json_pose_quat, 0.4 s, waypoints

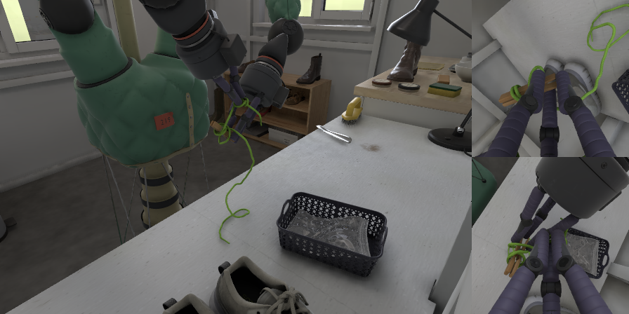R 507 -92 283, -3 62 -79, 36 74 57, 4. L 497 -96 202, 0 -71 -71, 0 71 -71, 14. Camera 877 -496 440, -60 65 -47, 74 67 -2
{"right": {"position": [0.507, -0.092, 0.283], "rotation": [0.072, -0.168, -0.930, -0.318], "gripper": 0.004}, "left": {"position": [0.497, -0.096, 0.202], "rotation": [0.002, -0.002, -0.923, 0.384], "gripper": 0.014}}

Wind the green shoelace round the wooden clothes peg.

{"right": {"position": [0.436, -0.103, 0.243], "rotation": [-0.036, -0.213, -0.887, -0.408], "gripper": 0.000}, "left": {"rotation": [0.002, 0.004, -0.923, 0.384], "gripper": 0.000}}
